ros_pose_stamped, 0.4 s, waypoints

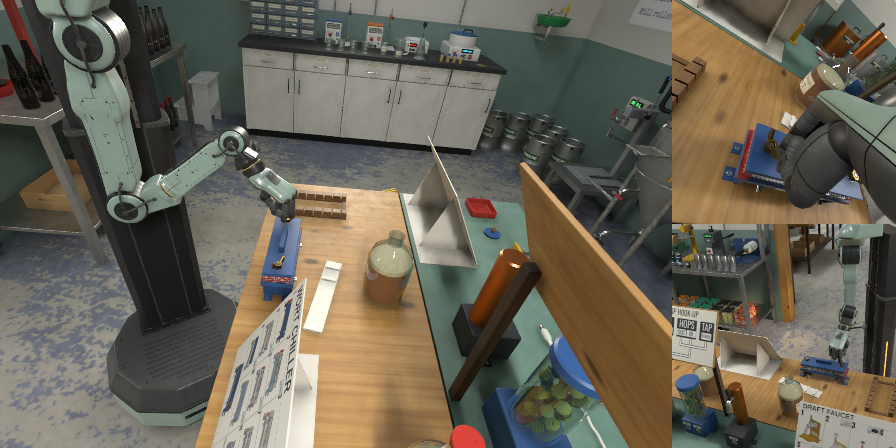R 245 347 122, 0 0 -100, 74 68 0, 0, tips 27 53 97, 22 64 151, 8 52 89, -13 48 80. Base. Camera 1025 3 757, -65 46 -61, 52 85 9
pose: {position: {x: 0.2448, y: 0.3474, z: 0.1217}, orientation: {x: -0.401, y: -0.916, z: -0.001, w: 0.000}}
gripper: {position: 0.0000}
thumb: {thumb_x: 0.0272, thumb_y: 0.0527, thumb_z: 0.0966}
index: {index_x: 0.0221, index_y: 0.0640, index_z: 0.1507}
middle: {middle_x: 0.0078, middle_y: 0.0524, middle_z: 0.0893}
ring: {ring_x: -0.0134, ring_y: 0.0480, ring_z: 0.0799}
base: {forward: 0.0000, left: 0.0000, turn_left: 0.000}

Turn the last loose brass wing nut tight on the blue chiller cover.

pose: {position: {x: 0.2251, y: 0.3711, z: 0.1208}, orientation: {x: -0.400, y: -0.916, z: 0.001, w: 0.001}}
thumb: {thumb_x: 0.0278, thumb_y: 0.0536, thumb_z: 0.0969}
index: {index_x: 0.0233, index_y: 0.0542, index_z: 0.1473}
middle: {middle_x: 0.0078, middle_y: 0.0524, middle_z: 0.0892}
ring: {ring_x: -0.0136, ring_y: 0.0483, ring_z: 0.0803}
